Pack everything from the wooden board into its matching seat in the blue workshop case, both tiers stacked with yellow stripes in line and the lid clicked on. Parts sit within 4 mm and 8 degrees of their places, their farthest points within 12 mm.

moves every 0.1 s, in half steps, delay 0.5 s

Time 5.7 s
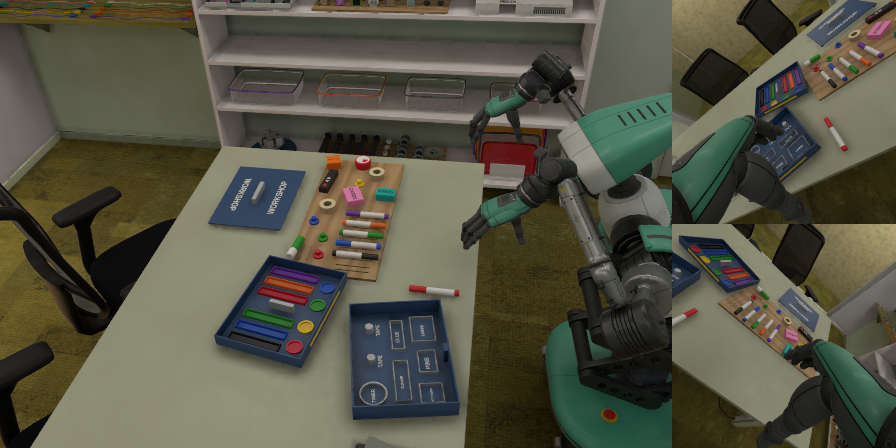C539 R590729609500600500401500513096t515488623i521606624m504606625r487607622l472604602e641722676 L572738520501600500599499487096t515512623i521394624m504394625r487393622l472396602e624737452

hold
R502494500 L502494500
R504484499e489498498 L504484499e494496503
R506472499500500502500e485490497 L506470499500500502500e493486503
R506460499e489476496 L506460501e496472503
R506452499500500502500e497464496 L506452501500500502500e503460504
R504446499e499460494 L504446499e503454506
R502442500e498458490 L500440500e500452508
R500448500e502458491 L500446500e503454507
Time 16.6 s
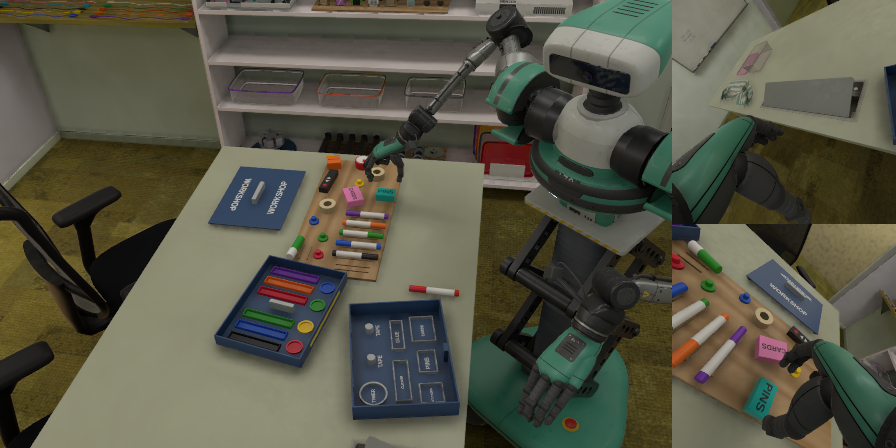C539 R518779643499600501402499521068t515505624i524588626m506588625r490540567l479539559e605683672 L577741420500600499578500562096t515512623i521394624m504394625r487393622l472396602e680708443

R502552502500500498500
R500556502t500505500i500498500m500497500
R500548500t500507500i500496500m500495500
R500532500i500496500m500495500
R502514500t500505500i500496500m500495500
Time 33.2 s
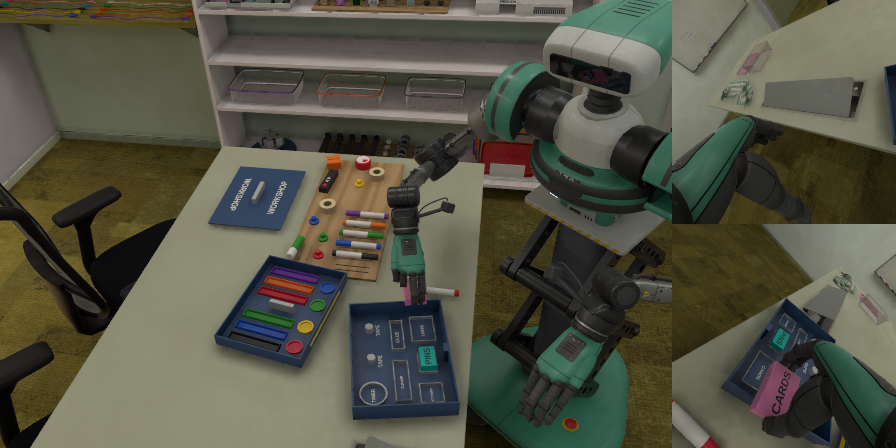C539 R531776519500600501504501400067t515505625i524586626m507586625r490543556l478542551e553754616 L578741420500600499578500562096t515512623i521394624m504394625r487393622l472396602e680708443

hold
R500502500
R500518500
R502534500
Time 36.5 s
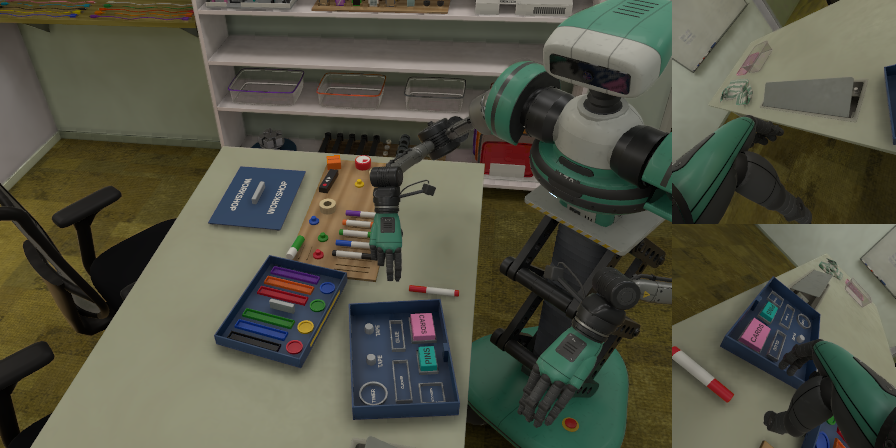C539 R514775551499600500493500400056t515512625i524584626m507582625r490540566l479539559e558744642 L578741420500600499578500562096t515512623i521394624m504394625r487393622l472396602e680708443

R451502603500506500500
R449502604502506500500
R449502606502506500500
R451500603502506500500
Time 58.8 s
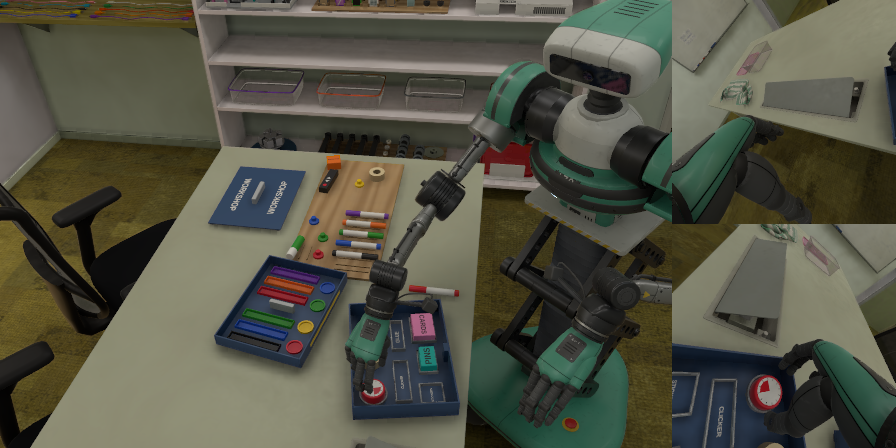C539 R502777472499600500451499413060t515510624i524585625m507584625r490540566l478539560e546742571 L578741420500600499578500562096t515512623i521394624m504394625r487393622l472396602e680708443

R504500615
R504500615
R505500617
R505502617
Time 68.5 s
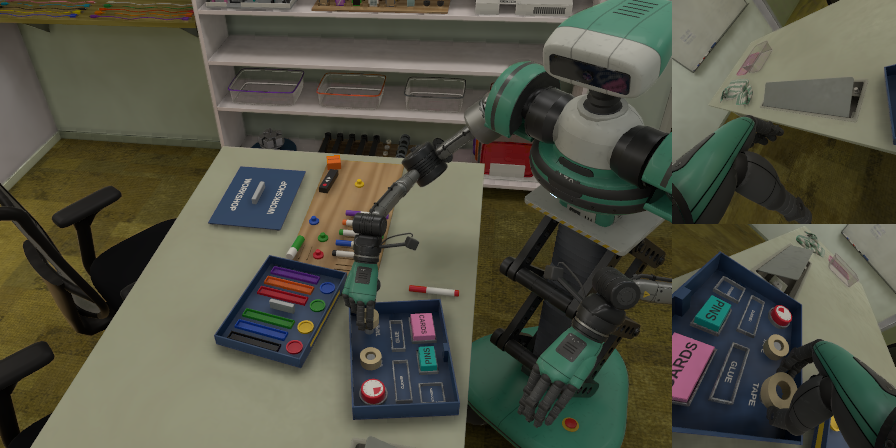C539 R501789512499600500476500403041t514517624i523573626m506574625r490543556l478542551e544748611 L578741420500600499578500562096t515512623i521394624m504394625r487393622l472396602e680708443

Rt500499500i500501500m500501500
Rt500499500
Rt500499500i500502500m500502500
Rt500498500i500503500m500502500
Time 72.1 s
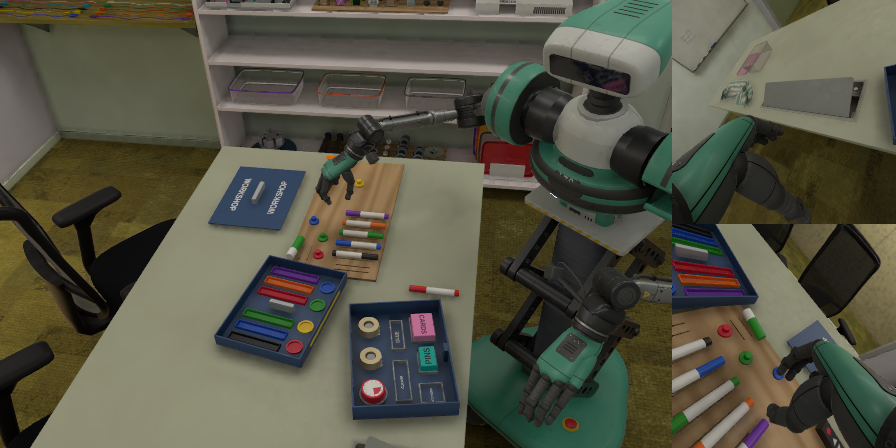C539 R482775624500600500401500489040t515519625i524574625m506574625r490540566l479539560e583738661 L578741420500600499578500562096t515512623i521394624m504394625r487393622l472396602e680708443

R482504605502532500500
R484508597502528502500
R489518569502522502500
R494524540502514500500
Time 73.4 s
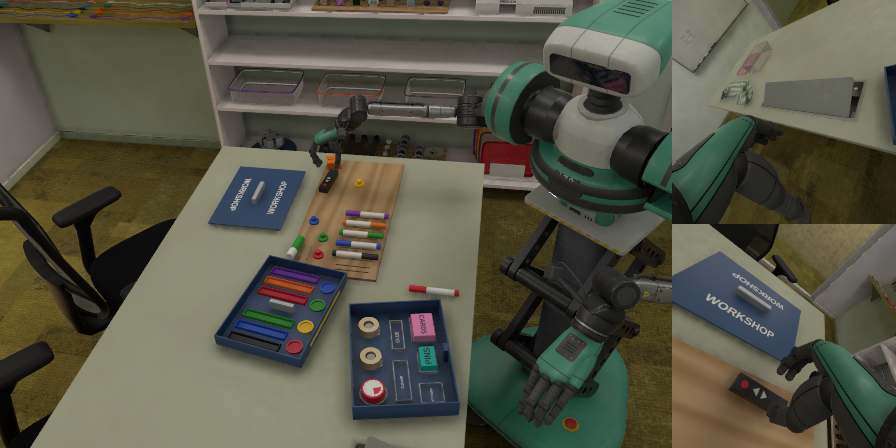C539 R475779666500600500405500532040t515519625i524574625m506574625r490540566l479539560e583738660 L578741420500600499578500562096t515512623i521394624m504394625r487393622l472396602e680708443

R502532500m500496500e502504498
R500516500t500505500i500496500m500496500e502500502
Rt500505500i500496500m500496500e500500500
Rt500505500i500496500m500496500
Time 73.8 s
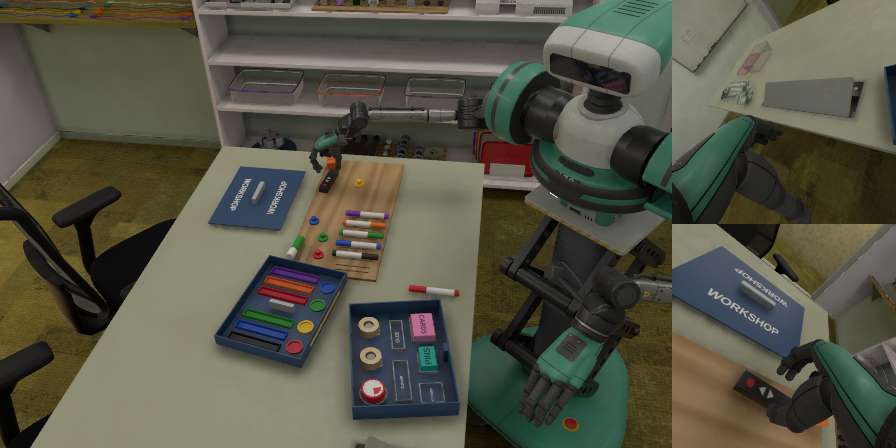C539 R474789665499600500405499533039t515520625i524573625m506574625r490540566l479539560e583741658 L578741420500600499578500562096t515512623i521394624m504394625r487393622l472396602e680708443

Rt499500500i500496500m500495500
Rt500504499i500499500m500499500
Rt501510497i500498499m500497498r500500498l500500498
Rt502517496i499496499m500496498r500500497l501500497
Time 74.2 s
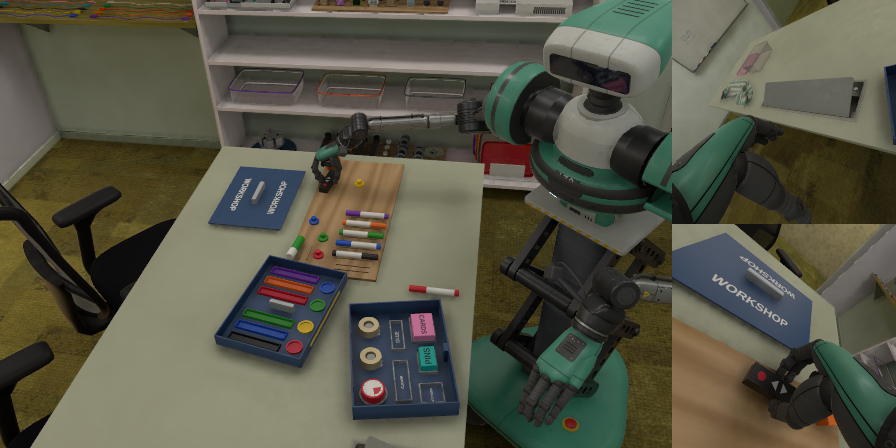C539 R474794665499600500405499532028t515526625i524569625m506569625r490540566l479539560e583742658 L578741420500600499578500562096t515512623i521394624m504394625r487393622l472396602e680708443

Rt501515496i499494499m500494498
Ri499493498m500493498r500500497l501501497
Ri499492498r500500497
R500496500l500500498
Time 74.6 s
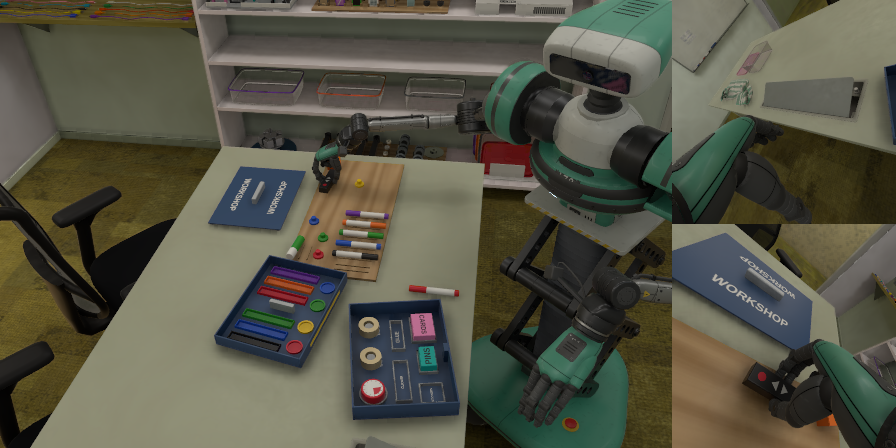C539 R474793665499600500405499533026t515527625i524567625m506567626r490540566l479539560e583742658 L578741420500600499578500562096t515512623i521394624m504394625r487393622l472396602e680708443

R500480500r500500497l500500498
R500458498
R503434485r500501497l500501498
R508422466500498500500
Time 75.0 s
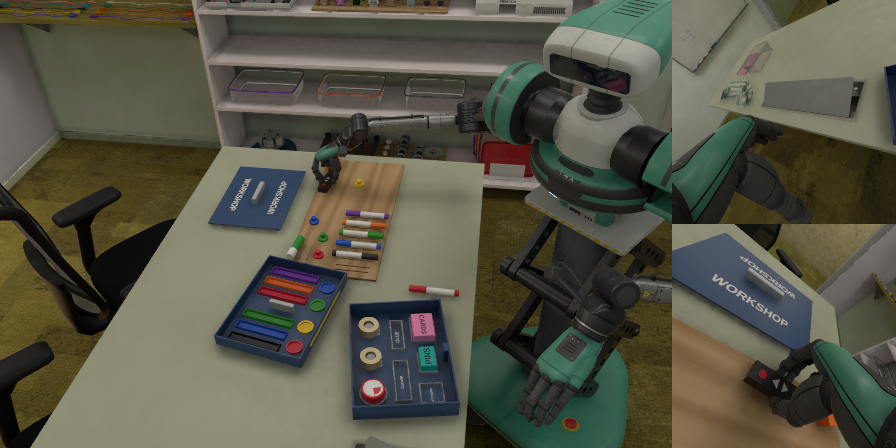C539 R474793665499600500405499533024t515529624i524568625m506568625r490540562l479540556e583742658 L578741420500600499578500562096t515512623i521394624m504394625r487393622l472396602e680708443

R514436434500494500500e510492508
R520462406500494500500r500501498l500501498e509498502
R524484391500494500500e507506497
R525494387500494500500e501510494
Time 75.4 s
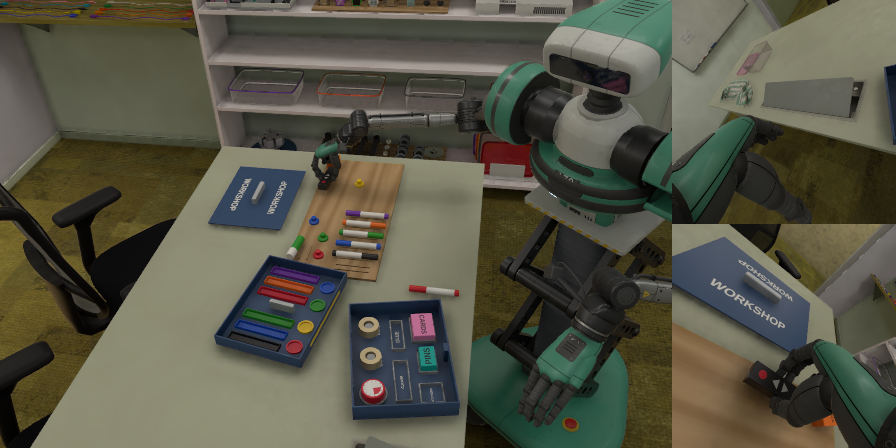C539 R474788665499600500405499533024t515529624i523568625m506568625r490540559l479540553e584740659 L577741420500600499578500562096t515512623i521394624m504394625r487393622l472396602e680708443

R527500387498494498500r499502499e495510493
R527502387498494498500
R525500387500494500500
R525500387500494500500
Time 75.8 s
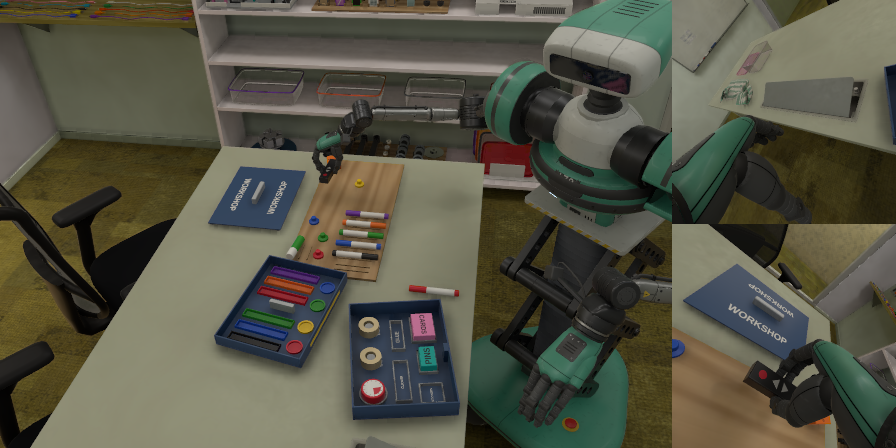C539 R478777650498600501405498530024t515529624i523568625m506568625r490541557l478541551e586740659 L578741420500600499578500562096t515512623i521394624m504394625r487393622l472396602e680708443

R525498387498494498500e465502488
R525500387498492498500
R525500389
R525500389500494500500
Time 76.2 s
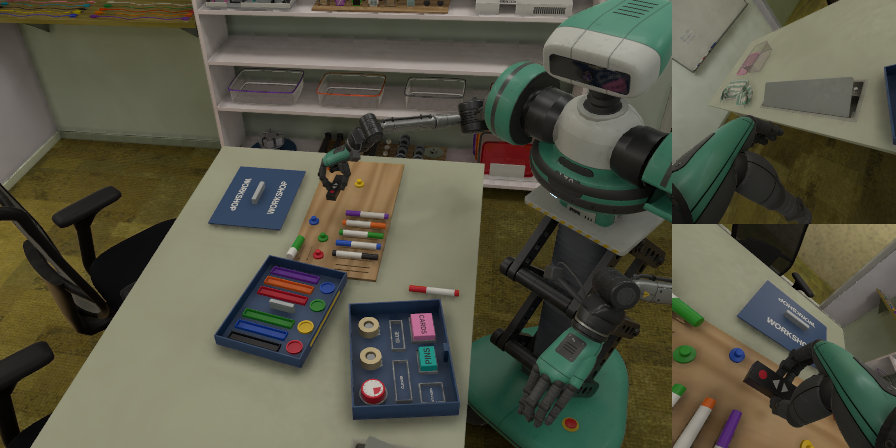C539 R483777626498600501403498526023t515529624i523568625m506568625r490543556l478542551e584742657 L578741420500600499578500562096t515512623i521394624m504394625r487393622l472396602e680708443

R525498387500494500500
R526498385498492498500e441510459
R527498387498492498500
R527500389
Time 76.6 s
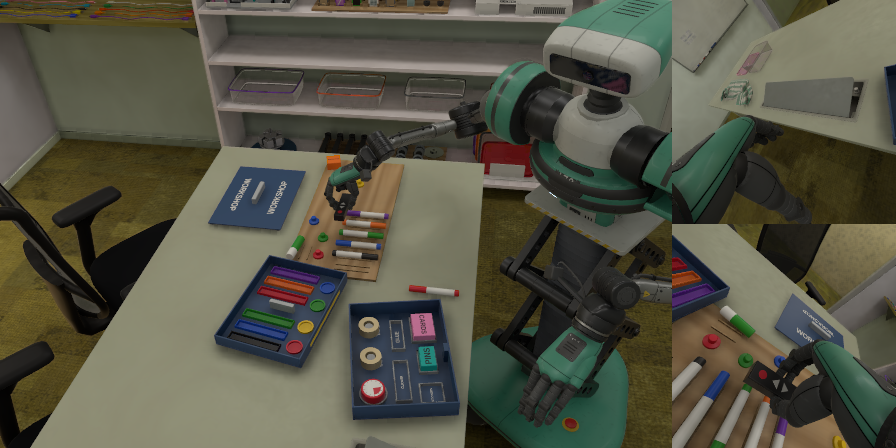C539 R489777600499600500402499521023t515529624i523568625m506568625r490543556l478542551e575743654 L578741420500600499578500562096t515512623i521394624m504394625r487393622l472396602e680708443

R527500387500494500500
R526500385500492500500
R527500387498492498500
R527500387498494498500
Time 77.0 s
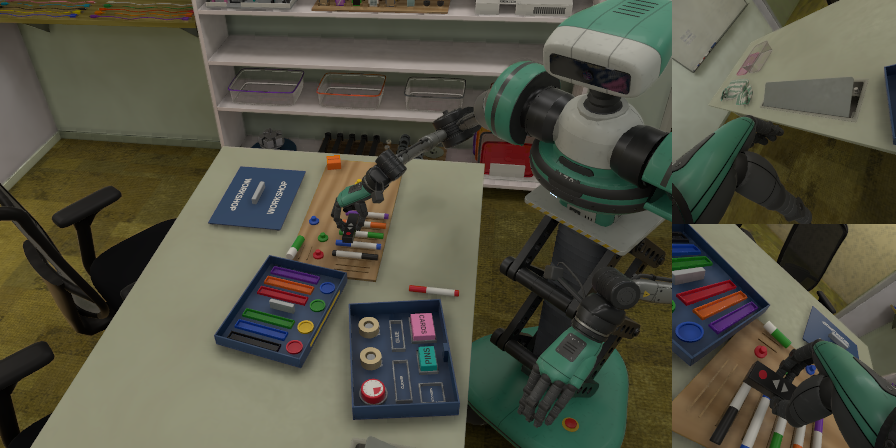C539 R494776577499600500401499517023t515529624i523568625m506568625r490543556l478542551e563745645 L578741420500600499578500562096t515512623i521394624m504394625r487393622l472396602e680708443

R527500389500494500500
R527498389500494500500
R527498389498494500500
R527500387498494500500e491502404
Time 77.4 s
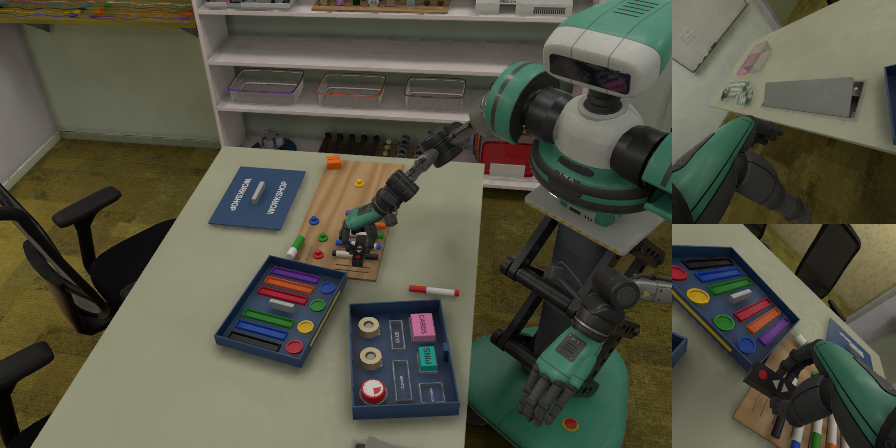C539 R499777556498600501401498513023t515529624i523568625m506568625r490543556l478542551e556752627 L578741420500600499578500562096t515512623i521394624m504394625r487393622l472396602e680708443

R527500387498494500500e494494405
R525498389500494500500
R527498389500494500500
R527500389498494500500
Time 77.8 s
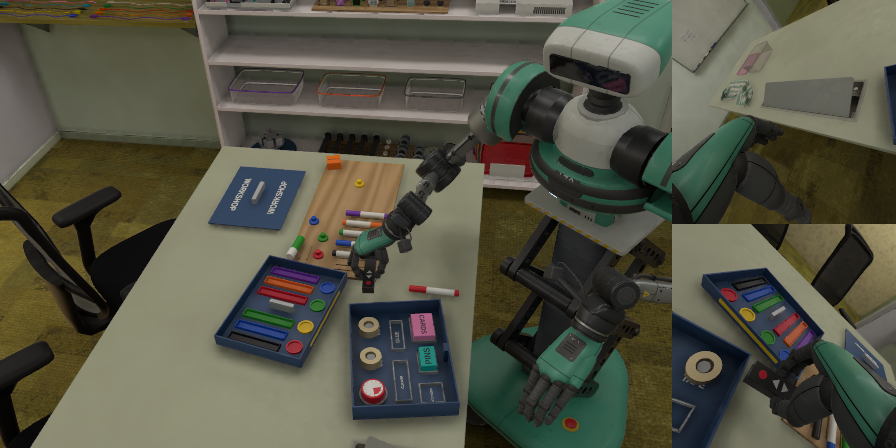C539 R504777533499600501400499509023t515529624i523568625m506568625r490543556l478542551e553756606 L578741420500600499578500562096t515512623i521394624m504394625r487393622l472396602e680708443

R527500389498494500500
R528500391498492500500
R526506395
R522516404498494500500e512460424
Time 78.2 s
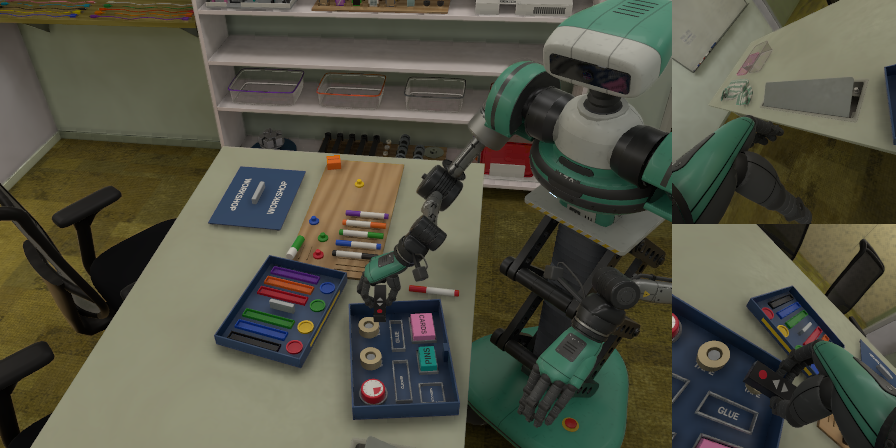C539 R509777510499600501400499505023t515529624i523568625m506568625r490543556l478542551e552754586 L578741420500600499578500562096t515512623i521394624m504394625r487393622l472396602e680708443

R515526432e499464451
R507530464e492476479
R502522489m499492497
hold
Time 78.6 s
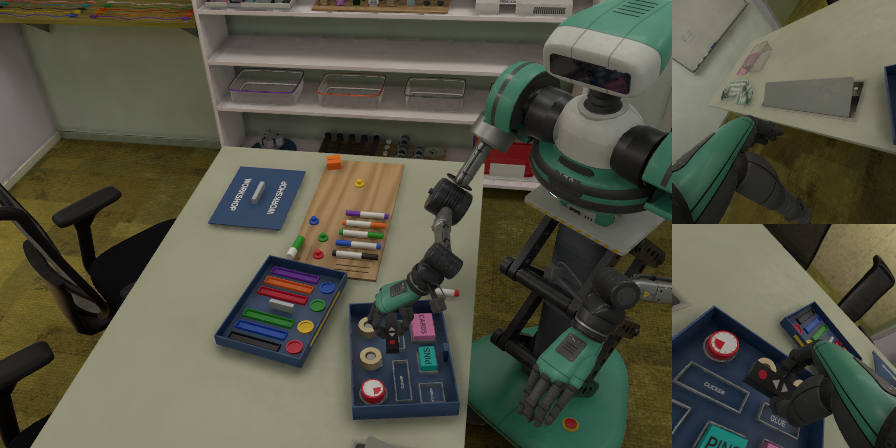C539 R516777484499600501400499500023t515529624i523568625m506568625r490543556l478542551e556749566 L578741420500600499578500562096t515512623i521394624m504394625r487393622l472396602e680708443

hold
hold
R502518500500498500500
R502534500
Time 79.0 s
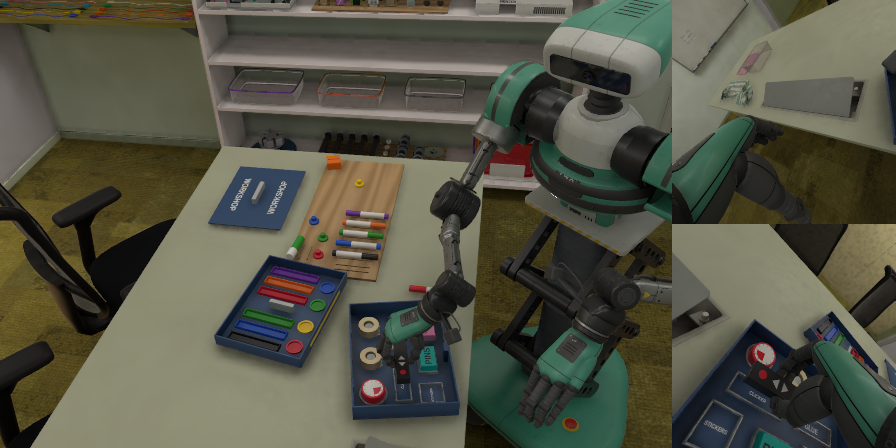C539 R518782474499600500400499499023t515529624i523568625m506568625r490543556l478542551e556743559 L578741420500600499578500562096t515512623i521394624m504394625r487393622l472396602e680708443

R502544500
R500540500e500500500
R502532500e494496501
R500522500t501510498i500495499m500495498e494496501
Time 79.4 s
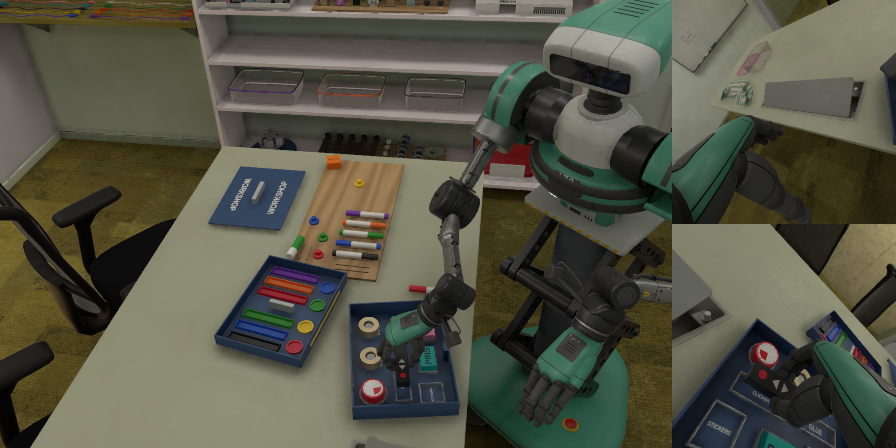C539 R518782474499600500400499498023t515529624i523567625m506567625r490543556l478542551e556744560 L578741420500600499578500562096t515512623i521394624m504394625r487393622l472396602e680708443

Rt500503499i500498499m500498499e498498500
Rt500499500i500501500m500501500
R500498500t500499500m500501500
Rt500499500i500502500m500502500
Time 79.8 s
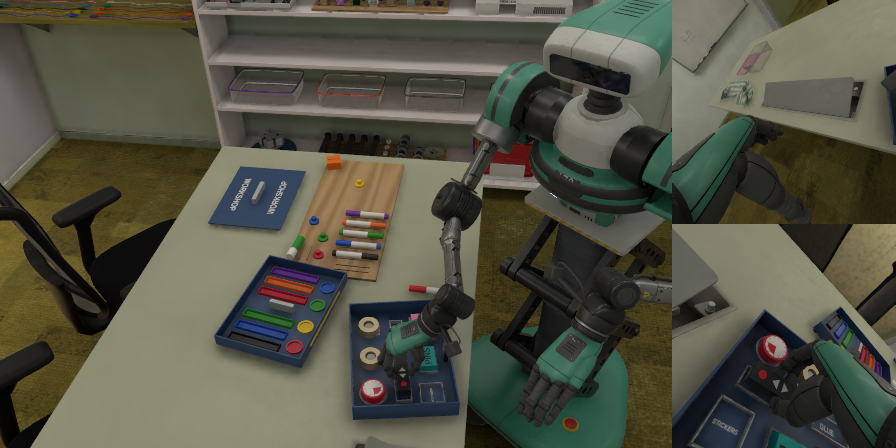C539 R518791474499600500400499498023t515529624i523567625m506567625r490543556l478542551e557744560 L578741420500600499578500562096t515512623i521394624m504394625r487393622l472396602e680708443

Rt500498500i500503500m500502500
Rt500498500m500502500
Rt500497500i500501500m500501500r500499501l500499501
Ri500499500r500499502
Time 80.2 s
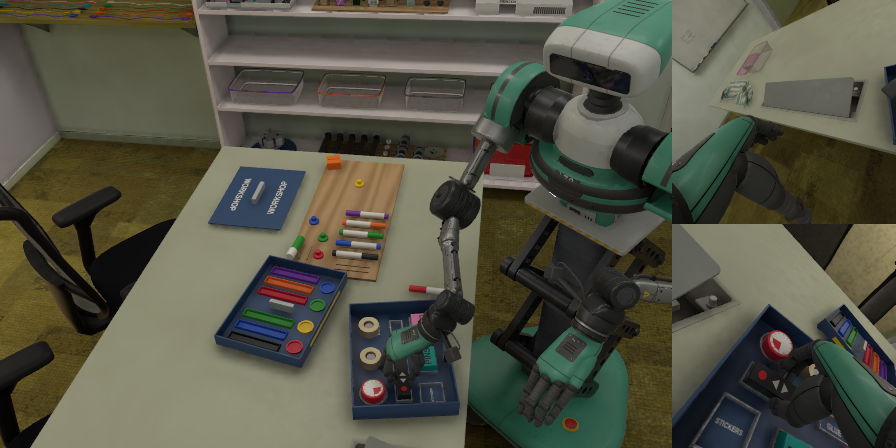C539 R518793474499600500400499498027t515527625i524569625m506569625r490543556l478542551e557744560 L578741420500600499578500562096t515512623i521394624m504394625r487393622l472396602e680708443

R500496500t500498500i500499500r500498506l500499504
R500480500r500499504
R498458502t500498500i500501500m501501500r501497504l501499506
R494432509500502500500r500499505l501500503
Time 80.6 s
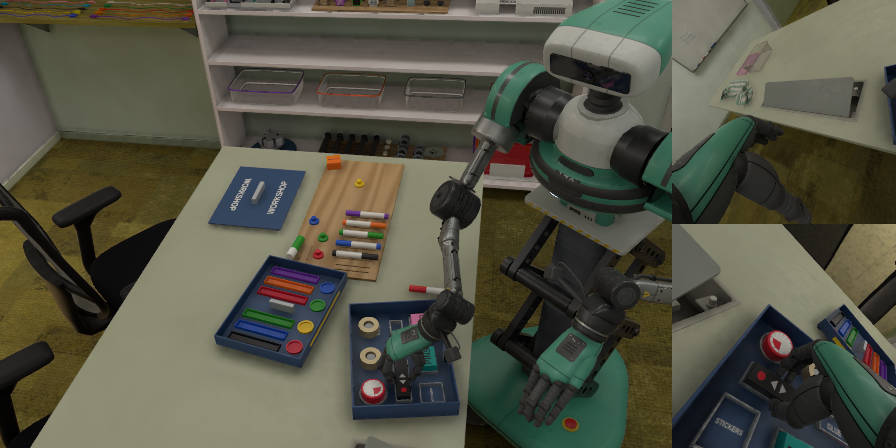C539 R518793474499600500400499498032t515524625i524571625m506571625r490543556l478541551e557744560 L578741420500600499578500562096t515512623i521394624m504394625r487393622l472396602e680708443

R488418521500504500500l500500503
R473430548500506500500i500501500r500501503l500500502
R456456576502508500500l501499502
R445480592502510500500r500500501l501500501e459512573
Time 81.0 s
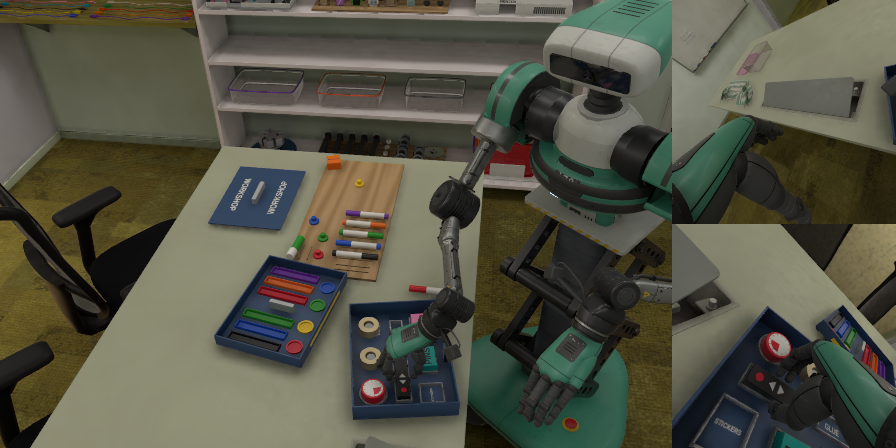C539 R518789474499600500400499498033t515523625i524571625m506571625r490541561l478540555e556743560 L578741420500600499578500562096t515512623i521394624m504394625r487393622l472396602e680708443

R443492597500510500500l501500501
R442500599500510500500
R443500597502510498500
R443500597502510500500
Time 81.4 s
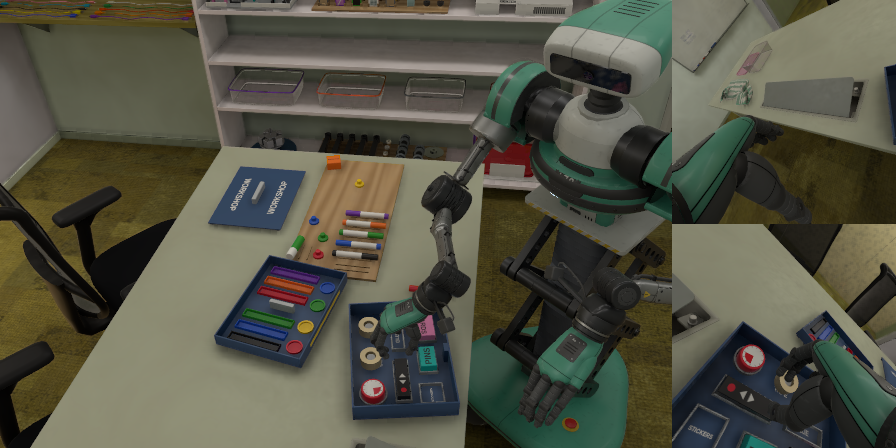C539 R511775485498600500400498503035t515522624i524572625m507572625r490540566l479539559e550743567 L578741420500600499578500562096t515512623i521394624m504394625r487393622l472396602e680708443

R443500597500508500500e481498579
R443500597500508500500
R443500597500510500500
R445500596502510500500
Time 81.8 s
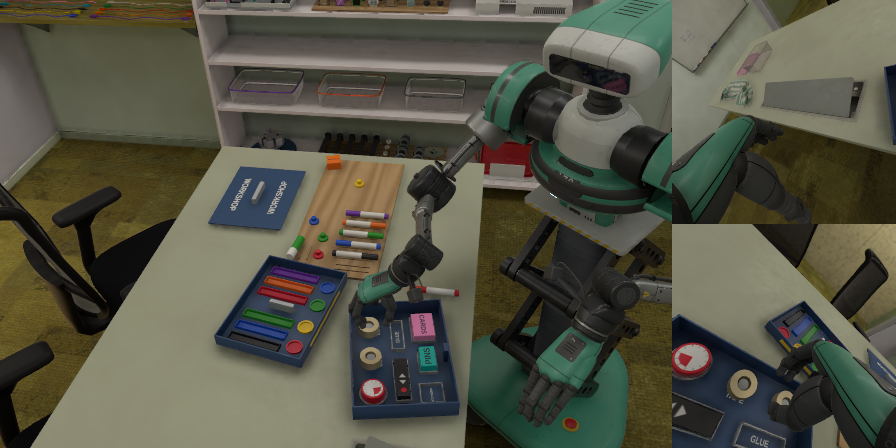C539 R501775503499600500400499509035t515522624i524572625m507572625r490540566l479539560e544746583 L578741420500600499578500562096t515512623i521394624m504394625r487393622l472396602e680708443

R445500596500510500500
R443500597500508500500e493482571
R443500597500508500500
R443500597500510500500
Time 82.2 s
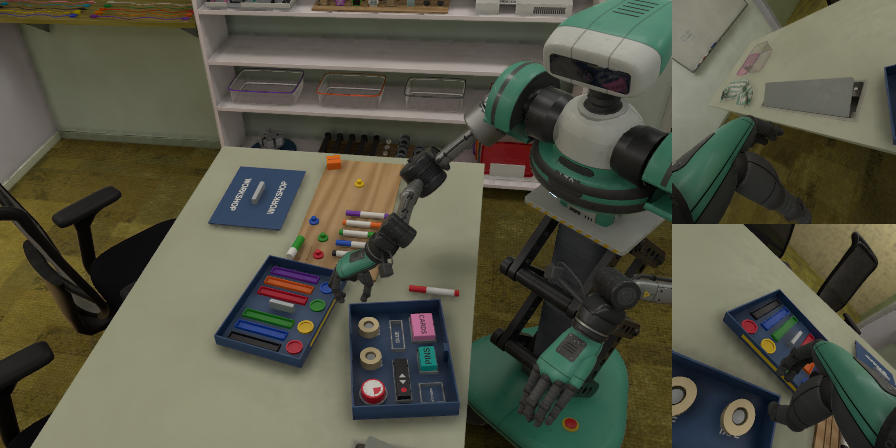C539 R489775523499600500401499515035t515522624i524572625m507572625r490540566l479539560e541746600 L578741420500600499578500562096t515512623i521394624m504394625r487393622l472396602e680708443

R443500597500510500500
R443500597502510500500
R443498597502510500500
R445500596500510500500e502470551
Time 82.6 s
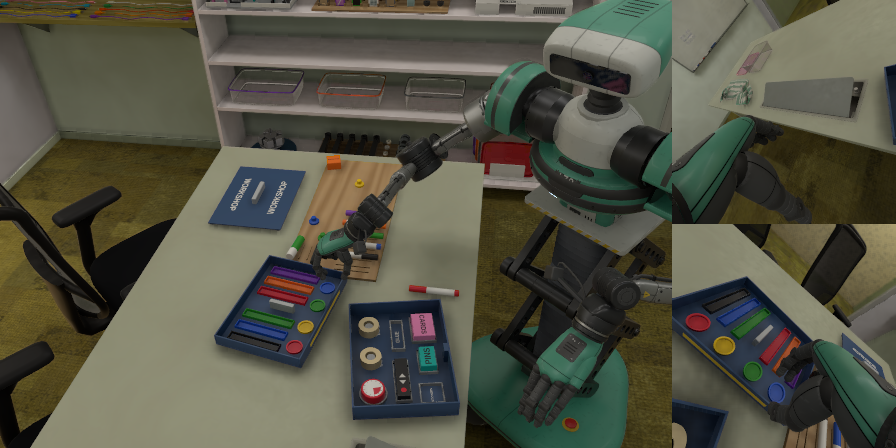C539 R476775546499600500402499522035t515522624i524572625m507572625r490540566l479539560e540742614 L578741420500600499578500562096t515512623i521394624m504394625r487393622l472396602e680708443

R445500596500508502500
R447504594500508502500
R451508585500508500500
R465518562500506500500
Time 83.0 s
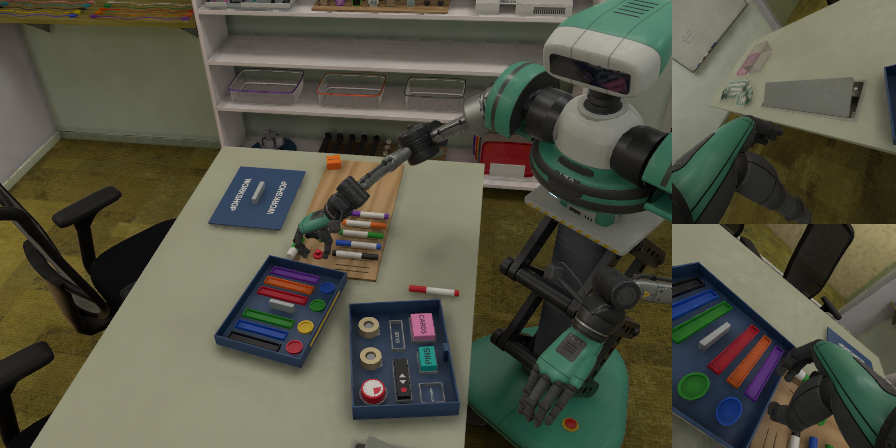C539 R466775563500600500404499528035t515522624i524572625m507572625r490540566l479539560e541738625 L578741420500600499578500562096t515512623i521394624m504394625r487393622l472396602e680708443

R480522534500504500500
R494518513
R498506502
hold
